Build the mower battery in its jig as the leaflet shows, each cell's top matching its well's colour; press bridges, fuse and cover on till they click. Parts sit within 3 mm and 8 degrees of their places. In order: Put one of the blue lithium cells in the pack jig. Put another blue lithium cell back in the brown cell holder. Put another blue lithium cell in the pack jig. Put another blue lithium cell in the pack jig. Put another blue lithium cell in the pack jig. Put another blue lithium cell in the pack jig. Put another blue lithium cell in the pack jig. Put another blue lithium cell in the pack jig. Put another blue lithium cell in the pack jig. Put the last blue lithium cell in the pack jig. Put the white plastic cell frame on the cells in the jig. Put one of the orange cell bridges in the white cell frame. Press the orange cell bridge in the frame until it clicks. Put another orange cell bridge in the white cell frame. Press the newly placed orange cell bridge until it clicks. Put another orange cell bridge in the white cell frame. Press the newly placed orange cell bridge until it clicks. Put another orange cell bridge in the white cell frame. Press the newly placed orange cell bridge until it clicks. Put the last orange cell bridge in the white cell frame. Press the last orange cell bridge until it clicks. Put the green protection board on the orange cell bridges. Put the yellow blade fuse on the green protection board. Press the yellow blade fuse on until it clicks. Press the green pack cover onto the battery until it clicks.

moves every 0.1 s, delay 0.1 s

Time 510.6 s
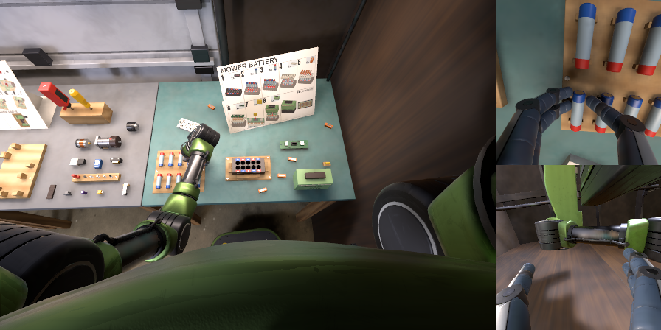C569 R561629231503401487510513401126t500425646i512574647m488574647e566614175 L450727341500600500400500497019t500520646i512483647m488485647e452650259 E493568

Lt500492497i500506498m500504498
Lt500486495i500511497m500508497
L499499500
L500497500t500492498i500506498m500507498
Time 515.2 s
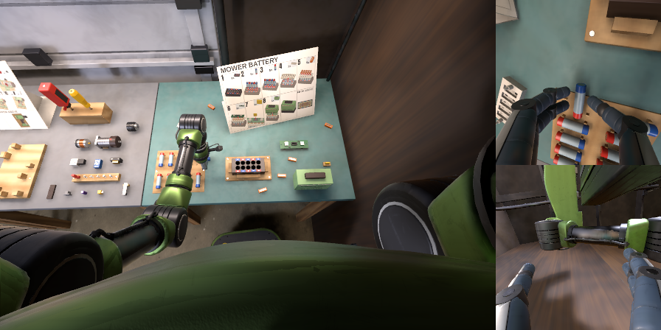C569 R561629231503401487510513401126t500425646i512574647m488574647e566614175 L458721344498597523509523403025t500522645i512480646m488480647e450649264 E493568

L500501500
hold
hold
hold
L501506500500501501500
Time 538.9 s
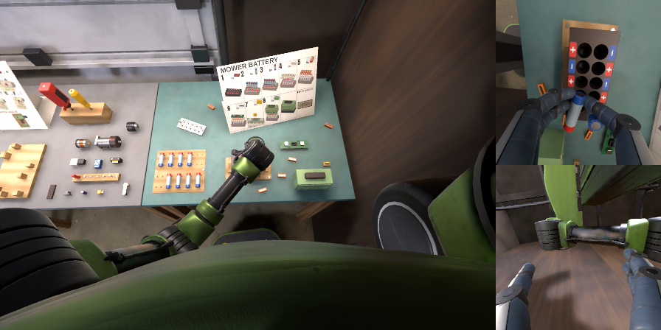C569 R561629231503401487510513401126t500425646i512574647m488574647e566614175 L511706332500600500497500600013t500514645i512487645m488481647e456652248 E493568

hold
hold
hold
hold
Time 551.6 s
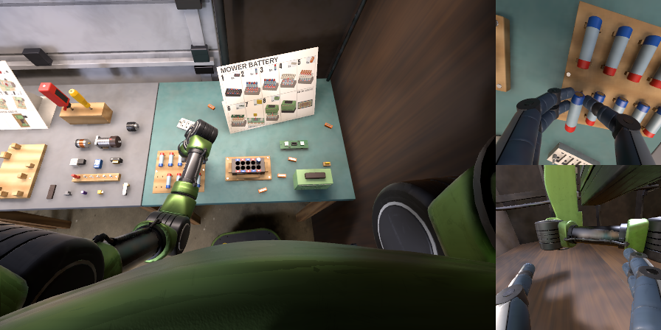C569 R561629231503401487510513401126t500425646i512574647m488574647e566614175 L449722340499600501402500481012t500514645i512486645m488483647e451650259 E493568

L503510500
L502509500
L501507500500501500500
L500506500
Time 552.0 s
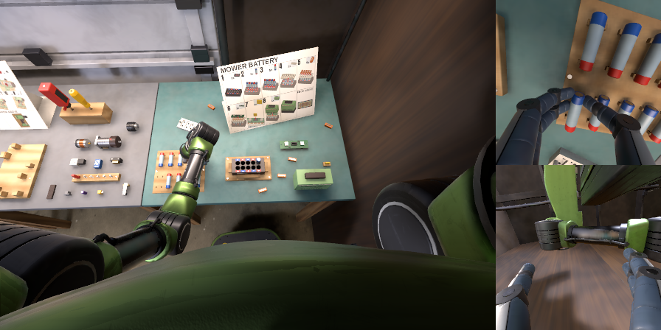C569 R561629231503401487510513401126t500425646i512574647m488574647e566614175 L450725340499600502402500482012t500514645i512486645m488483647e451650259 E493568

L500504500
hold
hold
hold
Lt500492497i500508497m500507498
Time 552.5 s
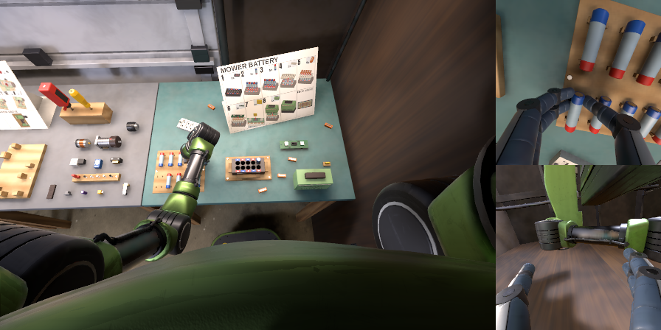C569 R561629231503401487510513401126t500425646i512574647m488574647e566614175 L450726340499600502402500483012t500514645i512486645m488483647e452650260 E493568

Lt500499500i500501500m500501500
Lt500502500i500498500m500499500
Lt500503500i500497500m500497500
Lt500504500i500497500m500496500
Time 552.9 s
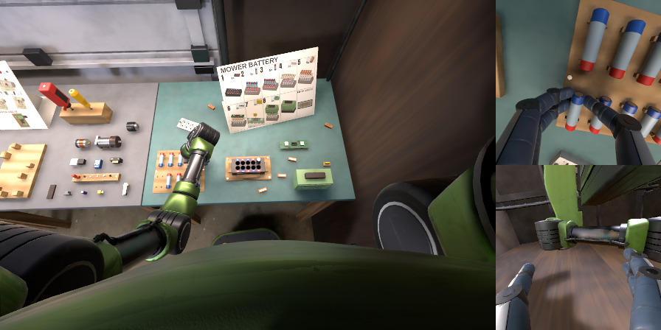C569 R561629231503401487510513401126t500425646i512574647m488574647e566614175 L450727340499600502401500483016t500515645i512484646m488481648e452650260 E493568

Li500497500
Lt500503500i500499500
Lt500502500
Lt500501500
Lt500502500i500499500m500501499
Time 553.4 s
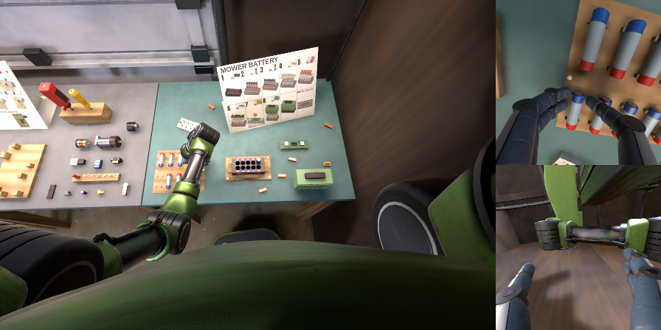C569 R561629231503401487510513401126t500425646i512574647m488574647e566614175 L450727340499600502402500483024t500520645i512481646m488478648e452650260 E493568

hold
Lm500502499
L500494500
L500484500i500499500
L499478500502496499500i500499501
L497480500504488497500
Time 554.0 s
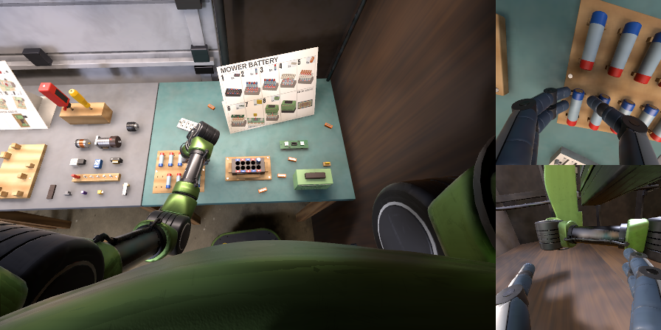C569 R561629231503401487510513401126t500425646i512574647m488574647e566614175 L450724340499600502402500483024t500521645i512480646m488479647e451650259 E493568

L493486500506478495500
L490490501509469494500
L486493501510462493500
L483495500510458492500
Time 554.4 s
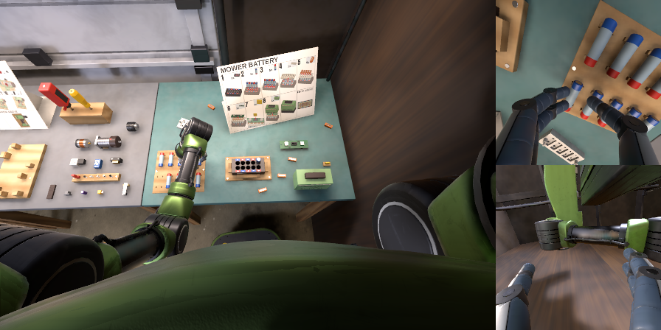C569 R561629231503401487510513401126t500425646i512574647m488574647e566614175 L448719341503599511410508458025t500521645i512479647m488479647e450651258 E493568

L481498499510457492500
L479500498509457493500
L479502497509456493500
L479502496508456493500
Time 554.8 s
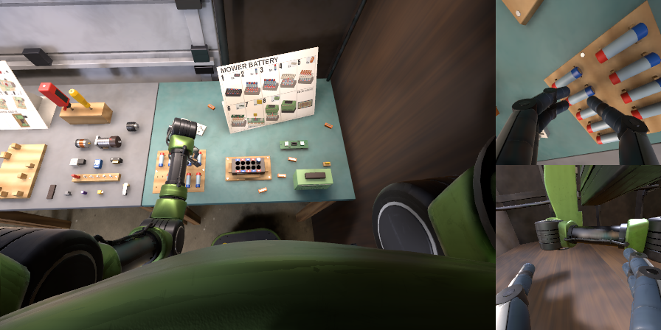C569 R561629231503401487510513401126t500425646i512574647m488574647e566614175 L440718341503597526448523418025t500521645i512480647m488479647e448651255 E493568

L479502495507456493500
L479501493506456493500
L480501491504456492500
L481501490503456492500
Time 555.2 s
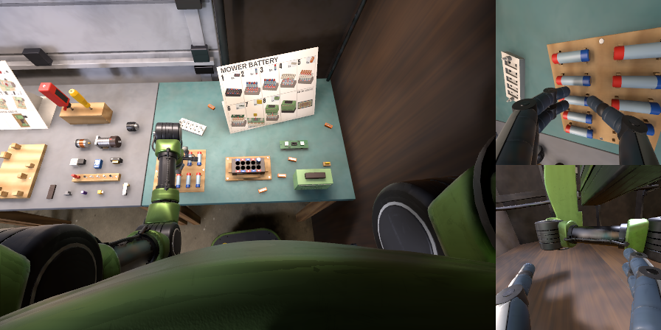C569 R561629231503401487510513401126t500425646i512574647m488574647e566614175 L434719339496595532491532406025t500521645i512480647m488479647e446652253 E493568

L481501490502456492500
L481500489500456492500
L482499488498456491500
L483497486497456490500
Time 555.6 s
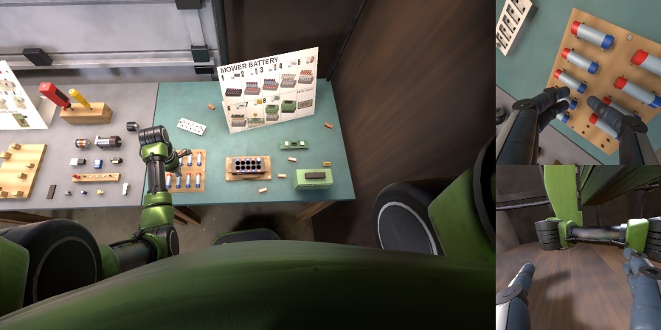C569 R561629231503401487510513401126t500425646i512574647m488574647e566614175 L427719336489595530542532415025t500521645i512480647m488479647e445652250 E493568

L484495485496456490500
L484492484494456490500
L485492483492457489500
L486494483491457488500
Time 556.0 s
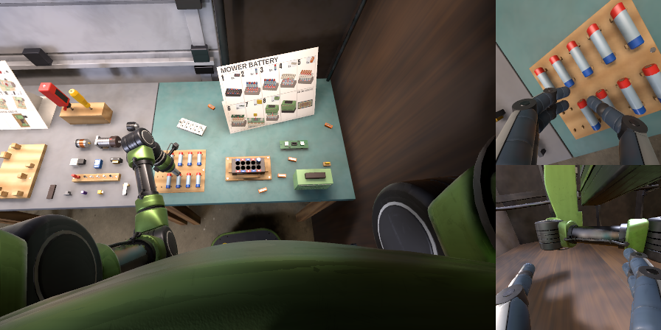C569 R561629231503401487510513401126t500425646i512574647m488574647e566614175 L422717330487597518582521447025t500521645i512480647m488479647e444652249 E493568

L489497484491459488500
L491500486491462488500
L494506490493470490500
L496513494495481494500
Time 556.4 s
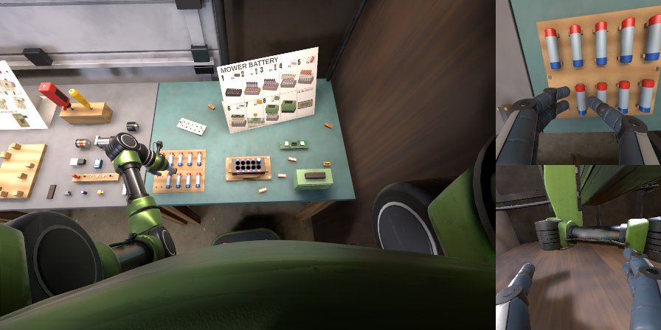C569 R561629231503401487510513401126t500425646i512574647m488574647e566614175 L418717325496600504599504490025t500521645i512480647m488479647e442652248 E493568

L499515497497491497500
hold
L501504499500499500500
hold
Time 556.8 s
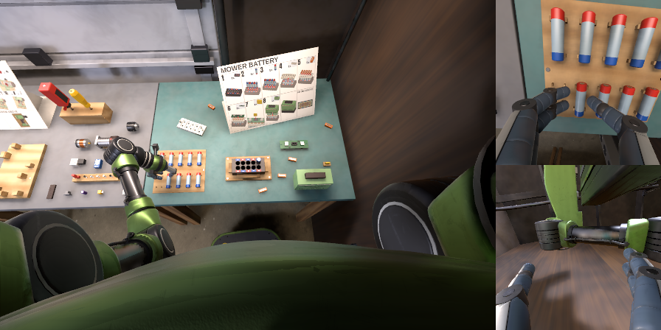C569 R561629231503401487510513401126t500425646i512574647m488574647e566614175 L418721324500600500600500502025t500521645i512480647m488479647e441652249 E493568

hold
L500500500
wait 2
L503503502
L505506503500499500500
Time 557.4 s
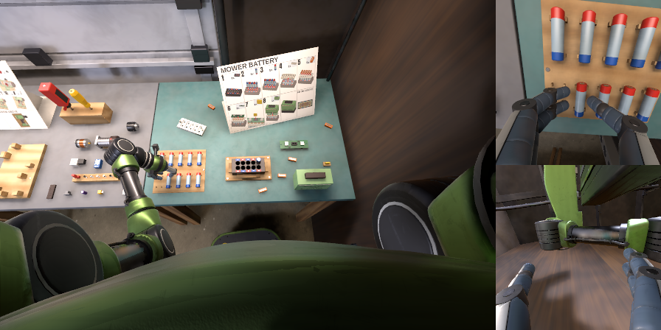C569 R561629231503401487510513401126t500425646i512574647m488574647e566614175 L418721324500600500600500502025t500521645i512480647m488479647e441652249 E493568

L505511503
L502514501
L501515500
L500513500
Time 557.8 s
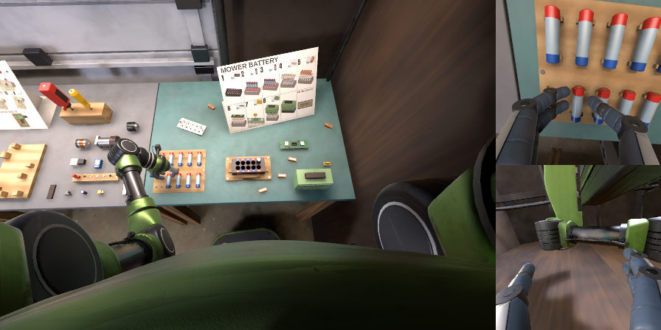C569 R561629231503401487510513401126t500425646i512574647m488574647e566614175 L419724324500600500600500503025t500521645i512480647m488479647e441652250 E493568

L500508500
hold
hold
hold
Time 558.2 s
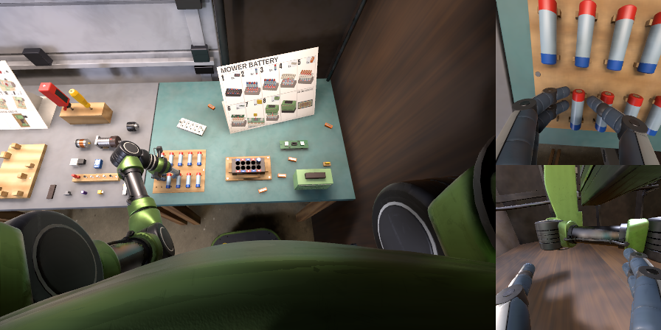C569 R561629231503401487510513401126t500425646i512574647m488574647e566614175 L419727324500600500600500503025t500521645i512480647m488479647e441652250 E493568

Lt500496501i500506500m500506500
L500500499
Lt500495500m500506500
Lt500500499i500500499m500506499
Lt500500499m500506499
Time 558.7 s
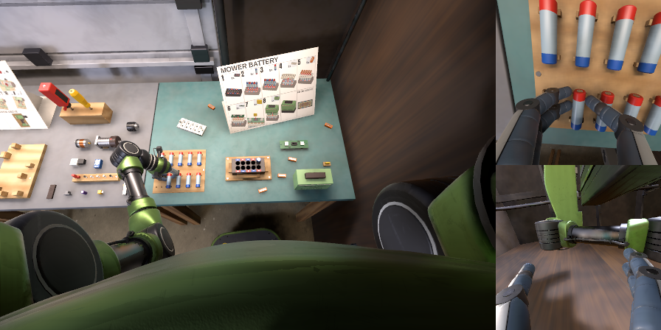C569 R561629231503401487510513401126t500425646i512574647m488574647e566614175 L419727324500600500600500503018t500519646i512482647m488485647e441652250 E493568

Lt500495499i500505499m500503499
Lt500488496i500510497m500506497
Lt500482493i500515495m500511495
Lt500482492i500515494m500513494
L501500500t500486494m500515494
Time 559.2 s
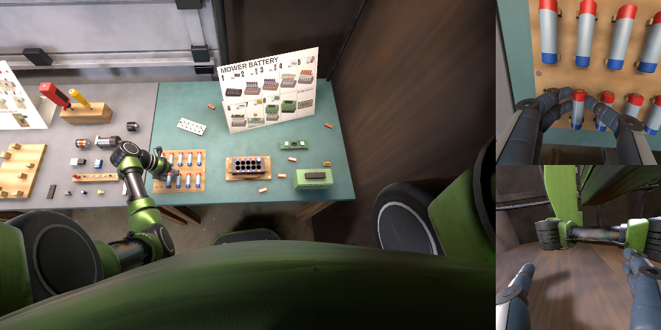C569 R561629231503401487510513401126t500425646i512574647m488574647e566614175 L419727324500600500600500503013t500515644i512484646m488486647e441652250 E493568

L501498500t500487495i500514495
L501496500
L501493500
L500491500
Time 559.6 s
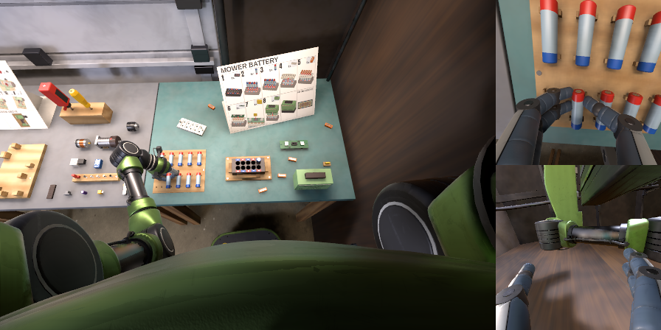C569 R561629231503401487510513401126t500425646i512574647m488574647e566614175 L419726324500600500600500503012t500514644i512485646m488486646e441652250 E493568

L500490500
L500491500
hold
hold
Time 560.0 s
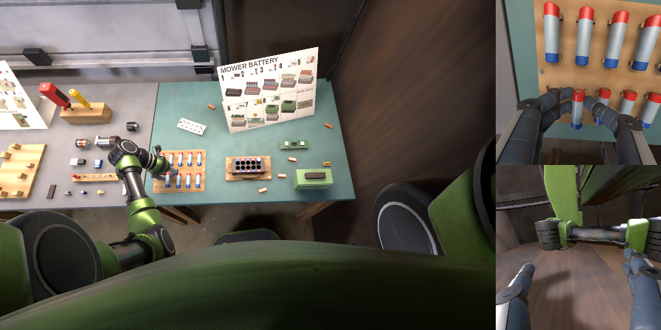C569 R561629231503401487510513401126t500425646i512574647m488574647e566614175 L419724324500600500600500503012t500515644i512485646m488486646e441652249 E493568

hold
hold
L505493500504502497500
L512486501509505494500
L527481503517510490500
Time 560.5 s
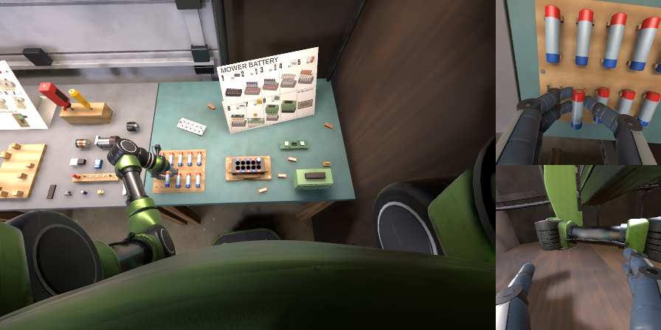C569 R561629231503401487510513401126t500425646i512574647m488574647e566614175 L419723324501600501600499502012t500515644i512485646m488486646e442652249 E493568

L543479507525514486500
L560482508529516483500
L570485510532517482500
L575487510533518482500
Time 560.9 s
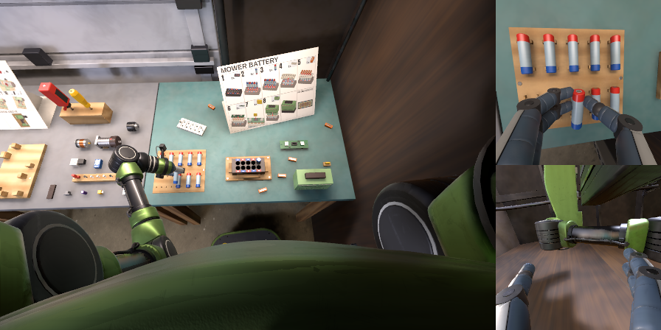C569 R561629231503401487510513401126t500425646i512574647m488574647e566614175 L432716327516596524598487487012t500515644i512485646m488486646e446653241 E493568

L576487509534519482500
L576486508534520483500i500513495m500516493
L576486507534520483500
L576485506534520483500
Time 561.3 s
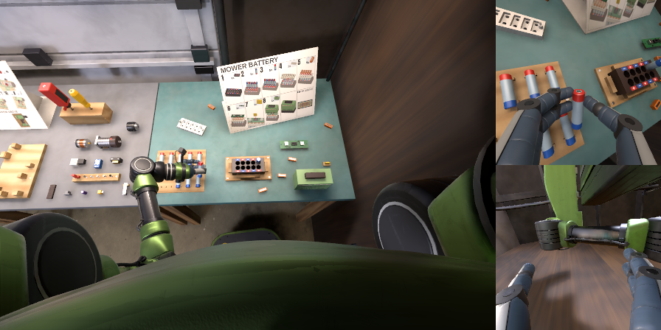C569 R561629231503401487510513401126t500425646i512574647m488574647e566614176 L458711331542575551588478459012t500515644i512485646m488486646e450653232 E493568

L576485504535519483500
L576486504535518483500
L575488504535517484500
L565493505533515485500
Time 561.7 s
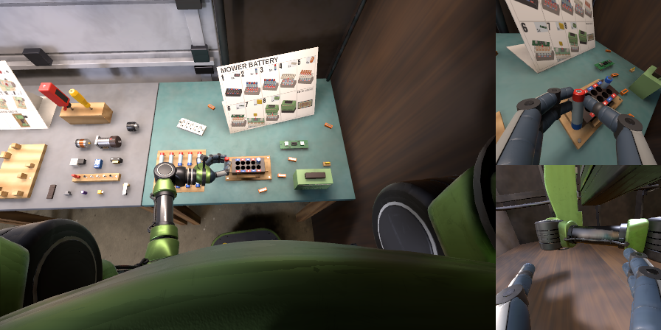C569 R561629231503401487510513401126t500425646i512574647m488574647e566614176 L485705333567541562572485433012t500515644i512485646m488486646e449653231 E493568

L553499506530512488500
L538506508521507491500
L526512509
L514511507504502498500
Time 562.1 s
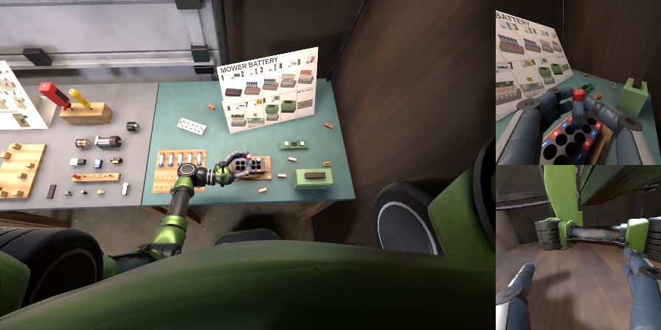C569 R561629231503401487510513401126t500425646i512574647m488574647e566614175 L504703335579508561561501420012t500515644i512485646m488486646e447653242 E493568

L506506504501501500500
hold
hold
hold
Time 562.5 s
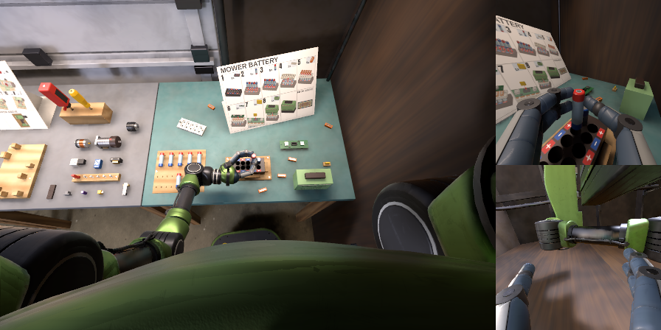C569 R561629231503401487510513401126t500425646i512574647m488574647e566614175 L508706336580504560559503420012t500515644i512485646m488486646e448652248 E493568

hold
hold
L500502500
L499504500501500500500
L499506501
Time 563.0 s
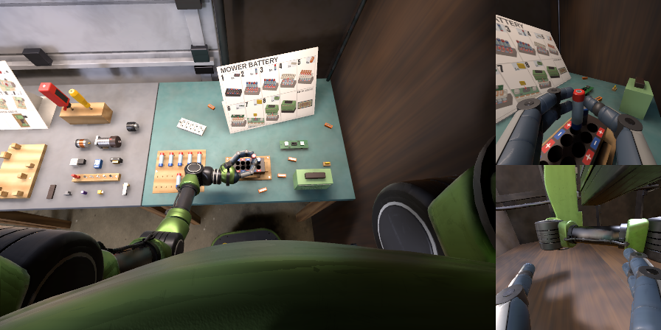C569 R561629231503401487510513401126t500425646i512574647m488574647e566614175 L508706336580505560559503420012t500515644i512485646m488486646e448652248 E493568

L499506501
L500507500
L500507500t500487496
L500507500
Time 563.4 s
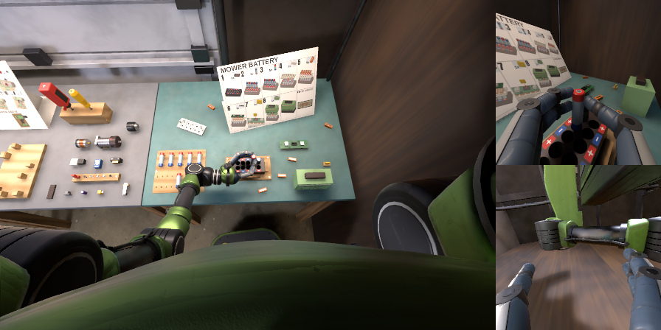C569 R561629231503401487510513401126t500425646i512574647m488574647e566614175 L508708337580504560559504420012t500515644i512485646m488486646e448652250 E493568

L500507500
L500507500
L500507500t500486494i500511496
L500507500
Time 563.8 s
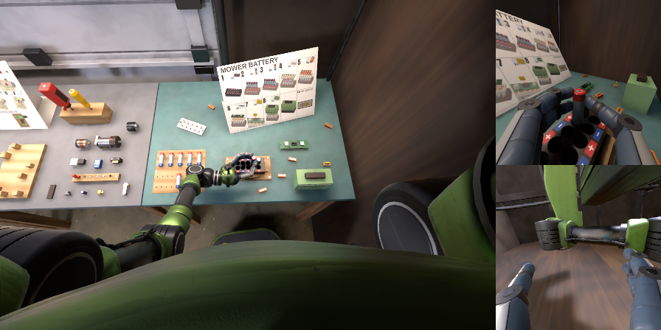C569 R561629231503401487510513401126t500425646i512574647m488574647e566614175 L508711337580504560559504420012t500516645i512486646m488487646e448652252 E493568

L500507500
L500507500
L500507500
L500505500
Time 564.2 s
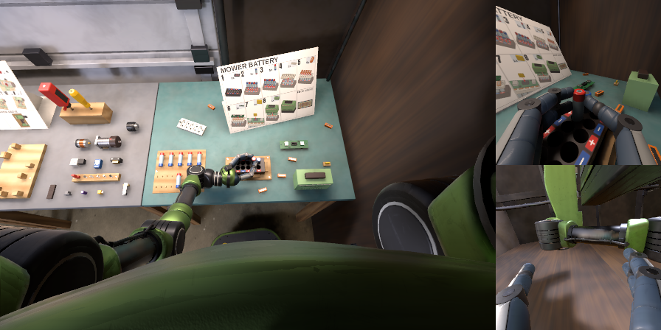C569 R561629231503401487510513401126t500425646i512574647m488574647e566614175 L508714337580504560559504420012t500516645i512486646m488487646e449651256 E493568

hold
hold
hold
L500501500t500487495i500510496m500514494
Lt500494498i500505499m500506498
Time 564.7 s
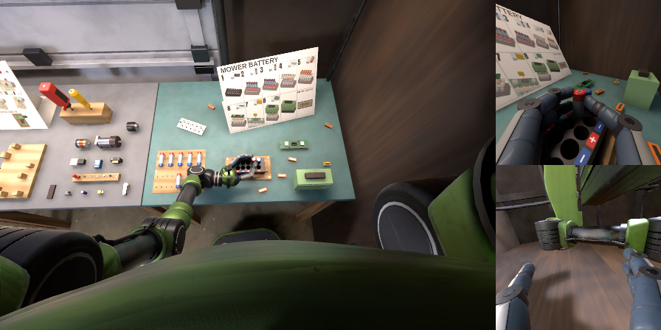C569 R561629231503401487510513401126t500425646i512574647m488574647e566614175 L508714337580504560559504420012t500516645i512486646m488487646e449651256 E493568

L500501500t500501500i500499500m500499500
L499500499t500502500i500498500m500498500
L495496496t500503500i500497500m500497500
L490492492t500503500i500496500m500497500
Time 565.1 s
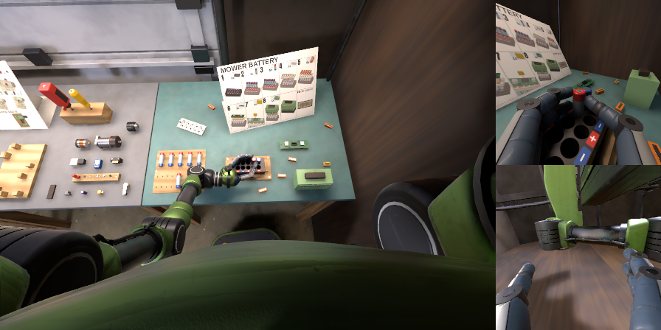C569 R561629231503401487510513401126t500425646i512574647m488574647e566614175 L508715337580504560559504420016t500518645i512484647m488485646e448651256 E493568

L487490490t500503500m500497500
L487491490m500497500
L491494493m500497500
L495497496i500499500
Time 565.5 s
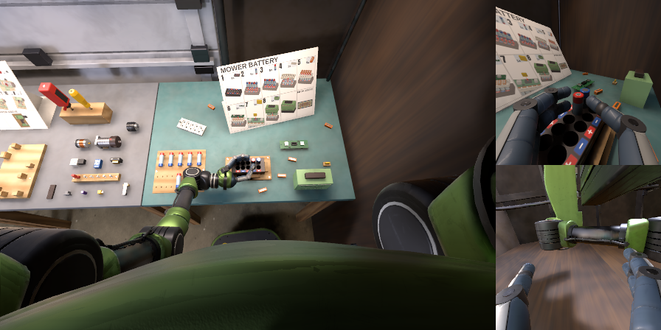C569 R561629231503401487510513401126t500425646i512574647m488574647e566614175 L504712334580504560559504420022t500521645i512481647m488482646e448652250 E493568

hold
hold
hold
hold
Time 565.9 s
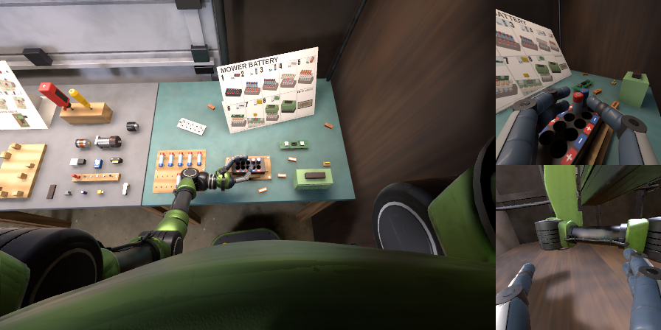C569 R561629231503401487510513401126t500425646i512574647m488574647e566614175 L503711333580504560559504420024t500521645i512480647m488480646e447652249 E493568

L495500501504503504500
L489500502508508509500
L480500504513514516500
L473501505516519522500
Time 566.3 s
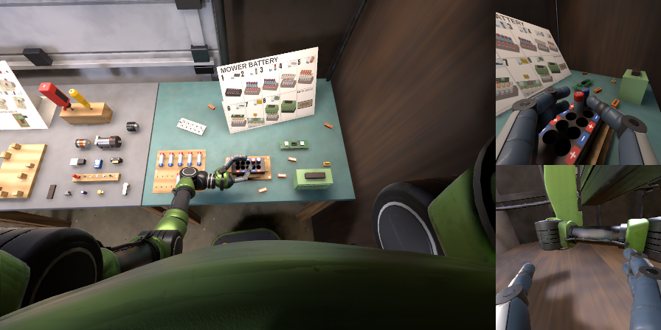C569 R561629231503401487510513401126t500425646i512574647m488574647e566614176 L502711333582505557557509418024t500521645i512480647m488480646e447652249 E493568

L467501505517523527500
L464500505518525530500
L463499506518526532500
L464498505518527532500
